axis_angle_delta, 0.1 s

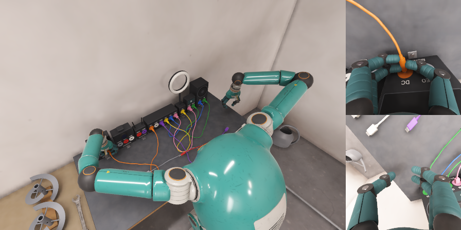R 375 -404 144, 13 -6 -99, 42 91 0, 34, tips 0 -26 146, 12 25 146, -12 25 147. L 579 398 38, 14 -5 -99, 25 97 -1, 6, tips 0 11 130, 12 -14 129, -12 -10 131. Base. Camera -175 375 994, 60 -36 -72, -56 -82 -6

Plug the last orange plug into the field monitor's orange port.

right position: 0.1 0.0 0.0; rotation: -0.06 1.00 -0.04 0.1; gripper: 3.4; thumb: 0.0 0.0 0.0; index: 0.0 -0.1 0.1; middle: 0.0 0.0 0.0
left position: 0.7 0.0 0.1; rotation: -0.09 -1.00 0.00 0.5; gripper: 0.0; thumb: 0.0 -1.9 -1.4; index: 0.0 1.4 -0.7; middle: 0.0 1.8 -1.1
base: 0.0 0.0 0.0
